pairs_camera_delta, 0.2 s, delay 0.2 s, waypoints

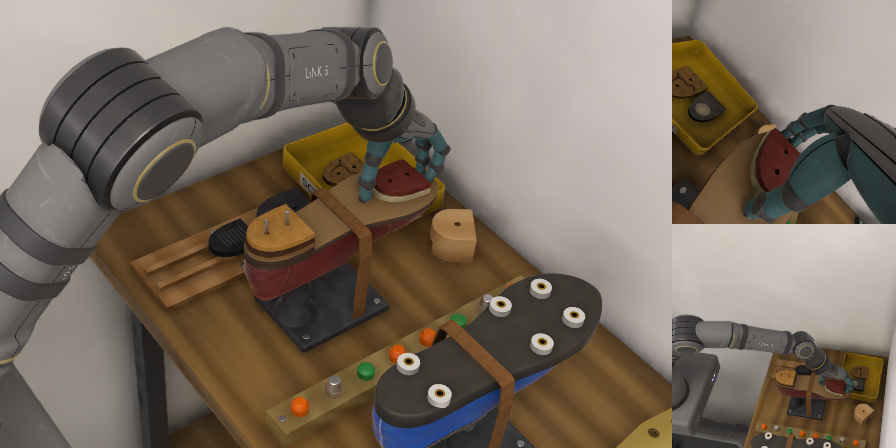R 64 -47 1202, -12 76 64, 78 -33 53, 70, tips 13 -2 104, 18 81 105, 3 80 105. Base. Camera 914, 6 -73 -68

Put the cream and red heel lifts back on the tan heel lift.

position x=-1 y=+1 z=+1 rotation rx=-0.1 ry=-0.1 rz=+0.1 grip=-26 thumb thumb_x=+0 thumb_y=+9 thumb_z=+0 index index_x=+0 index_y=-12 index_z=+0 middle middle_x=+0 middle_y=-7 middle_z=+0 | base forward=+0 left=+0 turn_left=+0.0
